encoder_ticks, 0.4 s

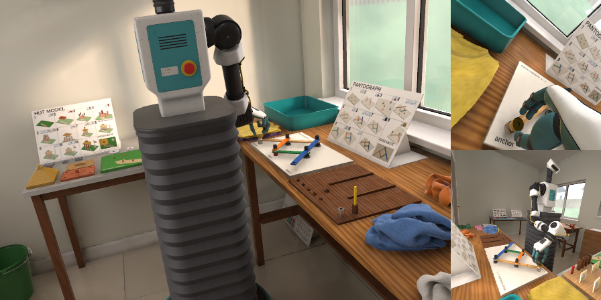R joints 14 8 77 -30 -92 93, 425 -396 78, 0 0 -100, -10 -100 0, 28, tips 15 25 124, 23 68 125, 6 68 126, -10 41 63, -21 39 58. Torso joints 443. Base. Camera -1266 114 634, 92 -18 -34, -24 -96 -12
2206,2136,2919,1712,996,3104,28,15,25,124,23,68,125,6,68,126,-10,41,63,-21,39,58,443,0,0,2048

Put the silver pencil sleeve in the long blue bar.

2074,2210,3170,1789,950,2977,28,15,26,124,23,68,125,6,68,126,-10,41,65,-21,39,59,443,0,0,2048
